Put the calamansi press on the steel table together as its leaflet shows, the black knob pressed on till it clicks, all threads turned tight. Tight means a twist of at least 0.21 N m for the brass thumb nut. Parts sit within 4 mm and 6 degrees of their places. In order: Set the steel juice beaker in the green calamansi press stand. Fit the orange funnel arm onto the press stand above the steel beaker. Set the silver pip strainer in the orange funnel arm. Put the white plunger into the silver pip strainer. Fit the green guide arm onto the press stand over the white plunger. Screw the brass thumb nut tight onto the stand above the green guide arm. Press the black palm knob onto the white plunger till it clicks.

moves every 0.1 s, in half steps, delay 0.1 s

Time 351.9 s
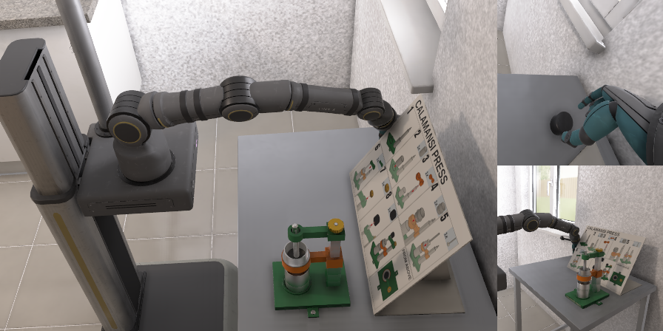C545 R576755518500600500586500550033t512508604i513570606m506536562e479690493

R497538500
R498530499
R498518499
hold
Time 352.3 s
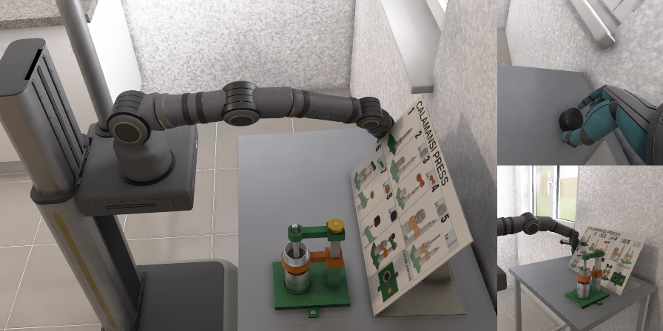C545 R575761519500600500586500551033t512508604i513570606m506536562e479693493

hold
hold
hold
Rt500505500i500496500
hold
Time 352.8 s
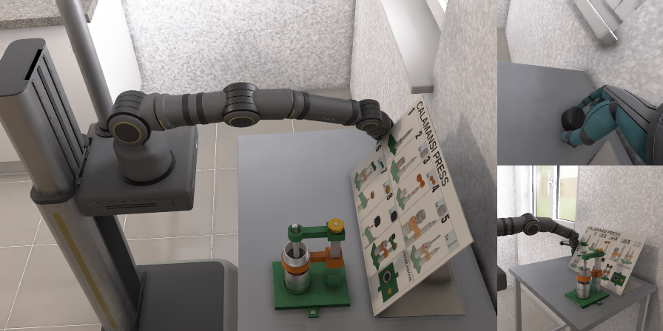C545 R575762519500600500586500551033t512508604i513570606m506536562e479694493

Rt500505500i500496500
Rt500504500i500495500
Rt500504500i500495500
Rt500504500i500494500
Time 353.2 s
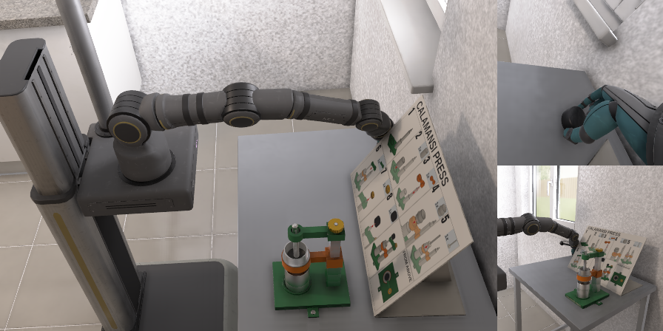C545 R575762519500600500586500551024t513514604i513565606m506536562e479694493

Rt500501500i500498500
Rt500505499i500494499m500500499
Rt501510498i501490498m500500497
Rt501511498i501489498
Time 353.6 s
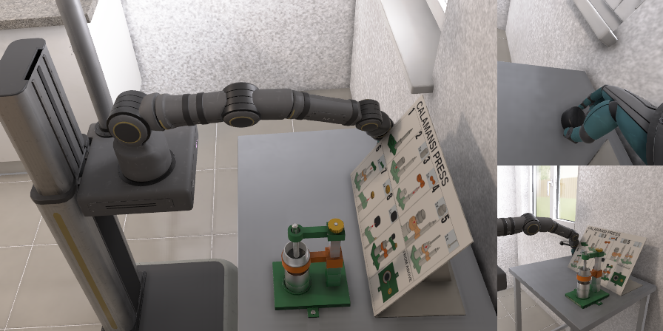C545 R575762519500600500586500551023t513514604i513563606m506536562e479694493

R496488502t501512498i502488498m500500497
R484466507i501488498m500500497
R464440511501502498500
R438418510501506498500m500500497
